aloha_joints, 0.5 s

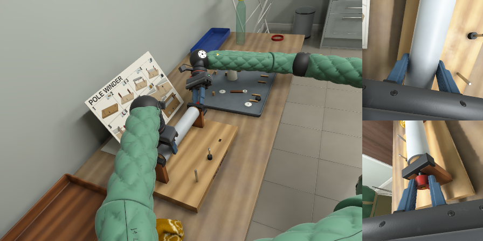R joints 73 23 -65 85 -53 82 -31, 768 101 128, -50 70 -51, 83 24 -50, 23. L joints 123 66 -121 115 109 -72 -31, 693 354 122, 7 -24 -97, -96 -27 0, 49. Torso joints 517. Base. Camera 182 702 732, 59 -50 -63, -72 -68 -13
[2.152, 1.155, -2.104, 2.003, 1.900, -1.262, -0.544, 0.44, 1.274, 0.409, -1.129, 1.490, -0.929, 1.425, -0.537, 0.21, 0.517, 0.000, 0.000, 0.000]

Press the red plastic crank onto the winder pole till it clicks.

[2.151, 1.159, -2.102, 2.003, 1.903, -1.257, -0.548, 0.74, 1.270, 0.409, -1.125, 1.487, -0.921, 1.425, -0.541, 0.51, 0.517, 0.000, 0.000, 0.000]
